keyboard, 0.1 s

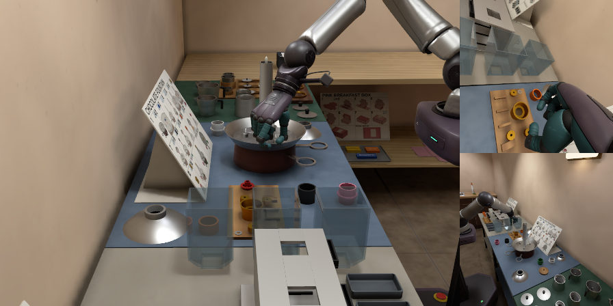R 101 464 1129, 0 100 0, -70 0 -72, 13, tips 18 27 107, 17 67 108, 7 43 74, -10 40 66, -21 39 59. Base. Camera 642, 0 39 92, 100 1 0

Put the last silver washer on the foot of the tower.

> a13 f8 s18 q1 x1
